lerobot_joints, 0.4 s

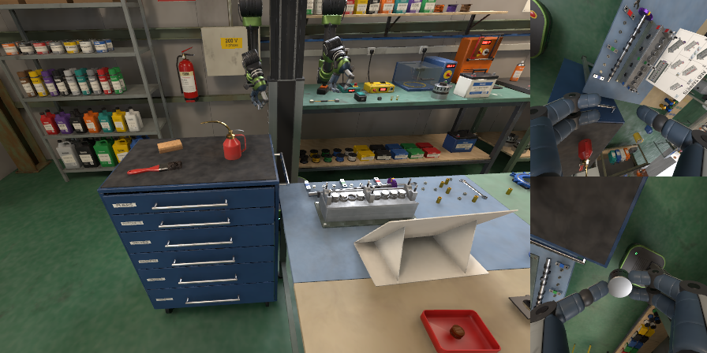R joints 3 -14 135 21 -86 151, 399 -198 370, 0 0 -100, -86 -51 0, 22, tips 0 -20 129, 12 20 130, -12 19 131. L joints -12 -8 138 -25 -71 -145, 503 185 465, 43 -5 -90, 83 41 38, 44, tips 0 31 129, 12 -30 131, -12 -30 131. Torso joints 841. Base. Camera 1706 -235 802, -83 4 -56, 6 100 -2
{"right_j1.pos": 3.3, "right_j2.pos": -14.5, "right_j3.pos": 135.3, "right_j4.pos": 21.0, "right_j5.pos": -86.1, "right_j6.pos": 151.3, "right_grip.pos": 18, "right_thumb_x.pos": 0.0, "right_thumb_y.pos": -19.9, "right_thumb_z.pos": 129.3, "right_index_x.pos": 11.5, "right_index_y.pos": 19.9, "right_index_z.pos": 130.4, "right_middle_x.pos": -11.5, "right_middle_y.pos": 18.9, "right_middle_z.pos": 130.7, "left_j1.pos": -12.0, "left_j2.pos": -7.7, "left_j3.pos": 138.2, "left_j4.pos": -25.1, "left_j5.pos": -71.4, "left_j6.pos": -144.9, "left_grip.pos": 35, "left_thumb_x.pos": 0.0, "left_thumb_y.pos": 31.0, "left_thumb_z.pos": 129.2, "left_index_x.pos": 11.5, "left_index_y.pos": -29.8, "left_index_z.pos": 130.7, "left_middle_x.pos": -11.5, "left_middle_y.pos": -30.4, "left_middle_z.pos": 130.6, "t1.pos": 840.8, "forward.pos": 0.0, "left.pos": 0.0, "turn_left.pos": 0.0}

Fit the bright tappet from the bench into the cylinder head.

{"right_j1.pos": 3.1, "right_j2.pos": -14.3, "right_j3.pos": 135.2, "right_j4.pos": 20.8, "right_j5.pos": -86.1, "right_j6.pos": 151.5, "right_grip.pos": 6, "right_thumb_x.pos": 0.0, "right_thumb_y.pos": -15.5, "right_thumb_z.pos": 127.7, "right_index_x.pos": 11.5, "right_index_y.pos": 14.9, "right_index_z.pos": 128.4, "right_middle_x.pos": -11.5, "right_middle_y.pos": 14.5, "right_middle_z.pos": 128.4, "left_j1.pos": -11.7, "left_j2.pos": -7.6, "left_j3.pos": 138.0, "left_j4.pos": -24.9, "left_j5.pos": -71.3, "left_j6.pos": -145.0, "left_grip.pos": 35, "left_thumb_x.pos": 0.0, "left_thumb_y.pos": 31.3, "left_thumb_z.pos": 129.4, "left_index_x.pos": 11.5, "left_index_y.pos": -29.7, "left_index_z.pos": 130.8, "left_middle_x.pos": -11.5, "left_middle_y.pos": -30.1, "left_middle_z.pos": 130.5, "t1.pos": 840.8, "forward.pos": 1.8, "left.pos": 11.6, "turn_left.pos": 0.0}
